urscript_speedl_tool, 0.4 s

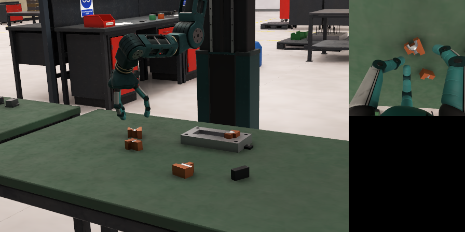R -178 416 1560, 1 100 0, 58 -1 -81, 48, tips 0 -14 153, 60 35 153, -12 7 152. Base. Camera 497, -1 26 96, 100 4 0

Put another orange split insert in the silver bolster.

speedl(in_tool([0.000, 0.003, -0.001, 0.00, 0.00, 0.00]), a=5)
rq_move(172)
set_thumb([0.000, 0.000, 0.000])
set_index([0.000, 0.000, 0.000])
set_middle([0.000, 0.000, 0.000])
set_base([-0.005, 0.000, -0.045])
